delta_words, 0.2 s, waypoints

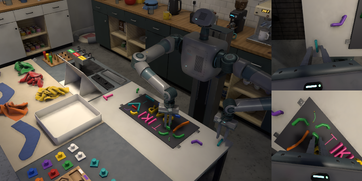R 199 1126 1206, 0 100 0, -98 0 20, 14. L 525 1123 1079, 0 100 0, -75 0 66, 33. Base. Camera 1171, -1 57 82, 100 1 0

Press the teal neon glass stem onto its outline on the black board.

R down 7 tipright 1 close 14 L down 11 ccw 1 B500500500
